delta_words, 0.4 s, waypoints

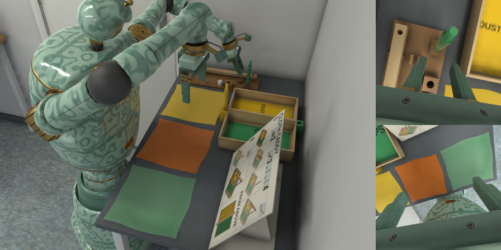R 19 573 813, 0 100 0, -40 0 -92, 110. L 246 857 1361, 42 90 -13, -28 -1 -96, 40. Base. Camera 971, 0 66 75, 100 0 0

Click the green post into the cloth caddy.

R right 1 tipaway 0 L right 41 down 27 near 11 tipaway 0 B500500500
